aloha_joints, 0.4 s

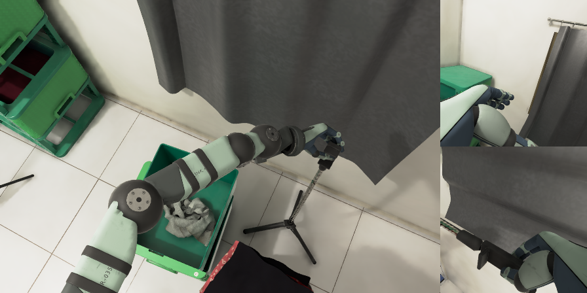R joints 82 31 -66 48 -10 -15 19, 346 -811 942, -62 -54 -57, 69 -72 -8, 6, tips 12 30 103, 14 49 104, 4 50 104, -11 48 102. L joints 144 57 74 105 31 -25 9, 479 97 1377, -7 -89 -45, -99 10 -6, 81, tips 13 10 103, 18 -89 104, 3 -89 105, -11 -90 102. Torso joints 778. Camera 102 -513 1804, 38 -6 -92, -32 -95 -6
[2.506, 1.003, 1.284, 1.837, 0.543, -0.443, 0.151, 1.00, 0.013, 0.010, 0.103, 0.018, -0.089, 0.104, 0.003, -0.089, 0.105, -0.011, -0.090, 0.102, 1.431, 0.549, -1.147, 0.846, -0.168, -0.257, 0.325, 0.08, 0.012, 0.030, 0.103, 0.014, 0.049, 0.104, 0.004, 0.050, 0.104, -0.011, 0.048, 0.102, 0.778]

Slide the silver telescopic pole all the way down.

[2.506, 1.002, 1.284, 1.836, 0.544, -0.443, 0.152, 1.00, 0.013, 0.010, 0.103, 0.018, -0.089, 0.104, 0.003, -0.089, 0.105, -0.011, -0.090, 0.102, 1.431, 0.550, -1.148, 0.847, -0.169, -0.256, 0.323, 0.00, 0.014, 0.053, 0.092, 0.017, 0.031, 0.096, 0.004, 0.047, 0.102, -0.010, 0.047, 0.102, 0.778]
